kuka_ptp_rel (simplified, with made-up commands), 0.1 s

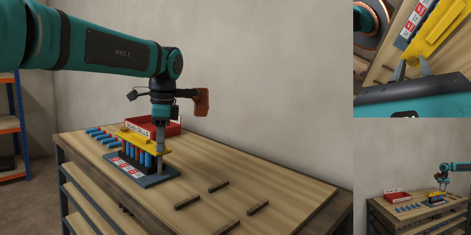R joints 19 -15 112 0 83 60, 481 -147 116, 0 0 -100, 98 19 0, 35. Base. Camera -169 -297 377, 95 16 -26, 18 -98 5

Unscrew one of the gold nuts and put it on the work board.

PTP_REL {A1 0.10, A2 -0.12, A3 0.12, A4 0.16, A5 -0.10, A6 11.57}
